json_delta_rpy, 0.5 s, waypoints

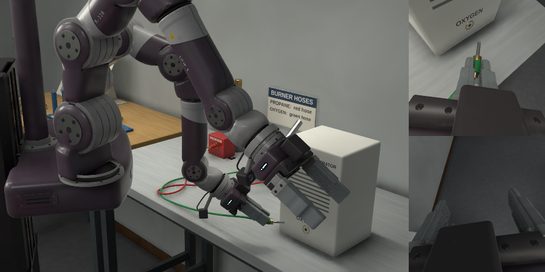R 424 -513 368, 58 -58 -57, -71 -70 -1, 94. L 486 -18 88, 76 -22 -61, -30 -95 -3, 12. Base. Camera 82 -1222 742, 19 93 -32, 98 -20 0

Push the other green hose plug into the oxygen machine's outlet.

{"right": {"position": {"x": 0.2, "y": 0.0, "z": 0.0}}, "left": {"position": {"x": 26.8, "y": -6.8, "z": -4.9}, "rotation": {"roll": 0.0, "pitch": -0.8, "yaw": 33.2}, "grip": 0.00}, "base": {"forward": 0.1, "left": 0.2, "turn_left": 0.0}}
